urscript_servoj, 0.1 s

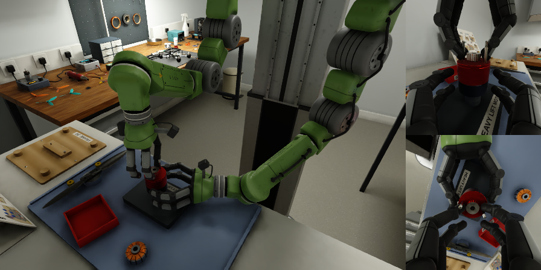R joints -4 -9 47 77 115 153 93, 478 -167 132, 0 0 -100, 89 45 0, 27, tips 19 -21 146, 18 22 147, -18 21 147, -18 -21 146. L joints -27 2 -10 76 133 -45 -26, 465 -146 75, 51 -86 0, -86 -51 0, 71, tips 19 44 147, 18 -44 147, -18 -44 147, -18 44 147. Torso joints 830. Base. Camera 784 212 549, -69 -46 -56, -56 83 0
servoj([-0.0784, -0.1550, 0.8152, 1.3428, 2.0140, 2.6733, 1.6239]) # right
rq_move(200) # right
set_thumb([0.019, -0.021, 0.146]) # right
set_index([0.018, 0.022, 0.147]) # right
set_middle([-0.018, 0.021, 0.147]) # right
set_ring([-0.018, -0.021, 0.146]) # right
servoj([-0.4645, 0.0332, -0.1781, 1.3234, 2.3178, -0.7872, -0.4538]) # left
rq_move(111) # left
set_thumb([0.019, 0.044, 0.147]) # left
set_index([0.018, -0.044, 0.147]) # left
set_middle([-0.018, -0.044, 0.147]) # left
set_ring([-0.018, 0.044, 0.147]) # left
set_torso([0.830])
set_base([0.000, 0.000, 0.0000])

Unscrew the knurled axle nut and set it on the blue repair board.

servoj([-0.0783, -0.1560, 0.8149, 1.3422, 2.0165, 2.6709, 1.6173]) # right
rq_move(214) # right
set_thumb([0.019, -0.016, 0.146]) # right
set_index([0.018, 0.017, 0.147]) # right
set_middle([-0.018, 0.016, 0.147]) # right
set_ring([-0.018, -0.017, 0.146]) # right
rq_move(109) # left
set_middle([-0.018, -0.045, 0.147]) # left
set_ring([-0.018, 0.045, 0.147]) # left
set_base([0.000, 0.000, 0.0001])
